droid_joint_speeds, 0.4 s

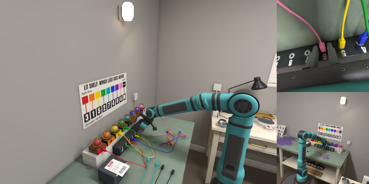R joints -4 -5 121 9 36 -18, 670 68 36, 46 13 -88, -28 96 -1, 23. Camera 6 828 681, 64 -71 -29, -74 -67 1

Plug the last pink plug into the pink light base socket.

[0.04, -0.08, -0.01, 0.01, 0.09, -0.04, 0.79]
